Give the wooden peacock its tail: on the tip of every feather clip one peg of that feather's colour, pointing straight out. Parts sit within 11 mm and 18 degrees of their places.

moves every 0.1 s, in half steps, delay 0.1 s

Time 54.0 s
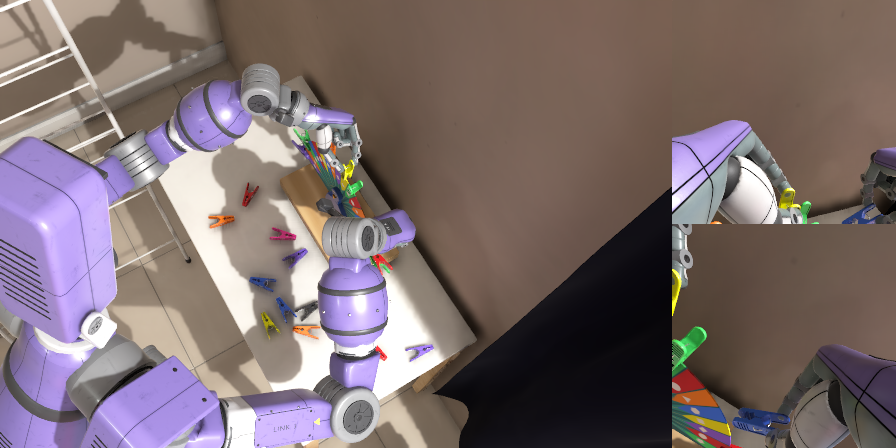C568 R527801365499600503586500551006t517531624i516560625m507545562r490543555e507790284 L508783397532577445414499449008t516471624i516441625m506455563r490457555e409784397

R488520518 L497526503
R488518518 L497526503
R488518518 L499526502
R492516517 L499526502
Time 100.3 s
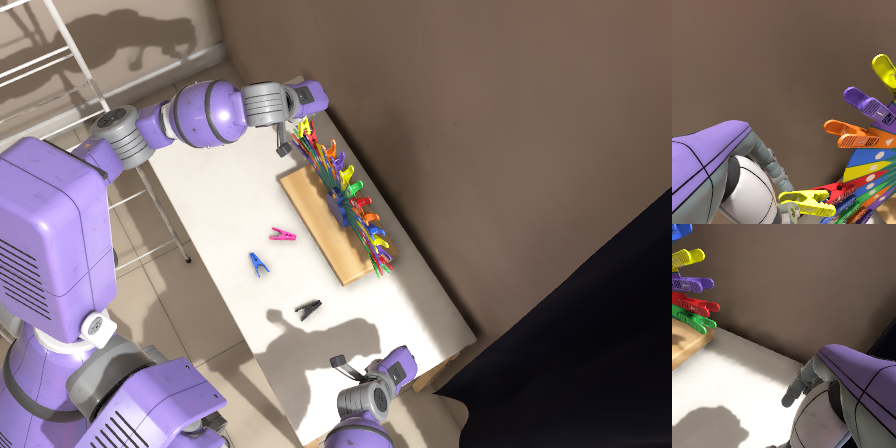C568 R529839313487596523586500551028t515517624i515577626m507544574r490540566e499759223 L487793429482594530414499449001t516464623i518443624m507455562r490457555e405774403

Lt504476490i505525488
Lt503484494i503517493m500500499
Lt502490497i502511496
hold
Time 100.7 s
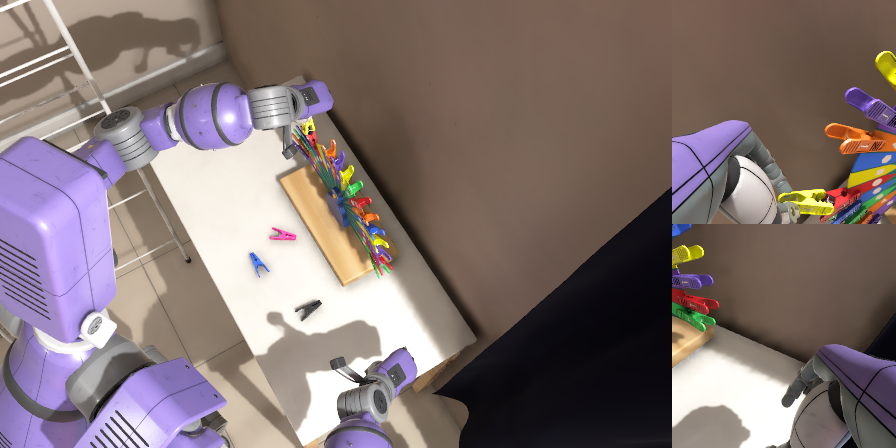C568 R529839312487596523586500551028t515517624i515577626m507544574r490540566e499759223 L489794430482593532414500449001t516465623i516443624m507455563r490456555e406774403

L501502498m499500500
Li502512496
hold
L503500500
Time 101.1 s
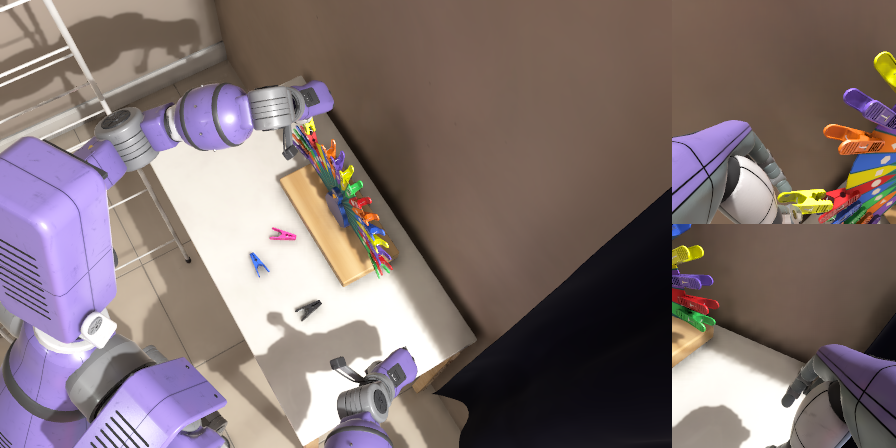C568 R529839313487596523586500551028t515517624i515577626m507544574r490540566e499759223 L489794430482593532414500449005t516468624i516441625m506455562r490456555e406774403

hold
L500500500
L500502500489500494500
L500504500468500482500
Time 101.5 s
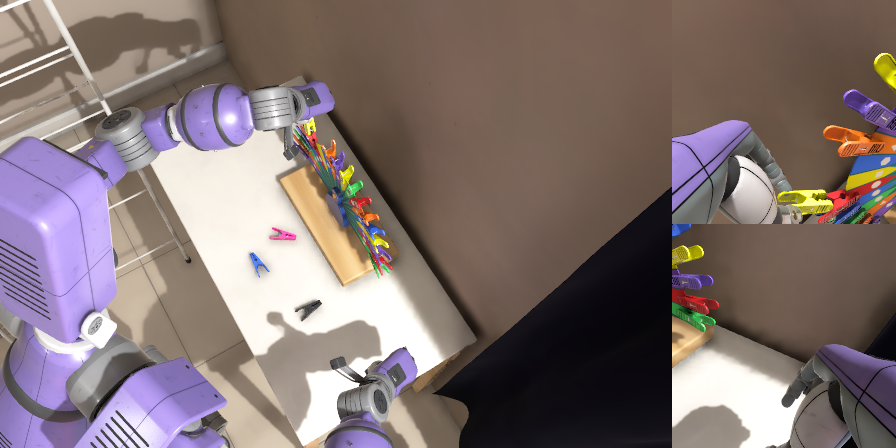C568 R529839313487596523586500551028t515517624i515577626m507544574r490540566e499759223 L489794430482593532414500449005t516468624i516441625m506455562r490456555e407774402

L500506500458500476500e477512510
L500506500462500477500
L502504501473500483500
L503504500482500491500
